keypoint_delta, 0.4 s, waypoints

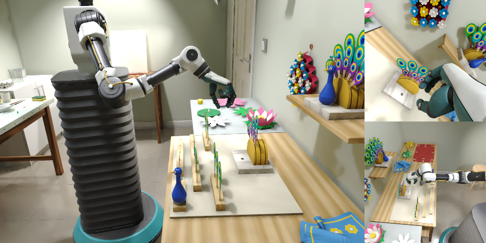R 148 305 983, 10 98 -18, 99 -10 2, 20, tips 15 29 124, 24 65 125, 6 65 125, -10 40 66, -22 39 59. Base. Camera 1332, -1 35 94, 100 4 0

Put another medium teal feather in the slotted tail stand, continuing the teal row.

R379594496498499500498500501t500500500i500500500m500500500r500500500l500500500 B500500500
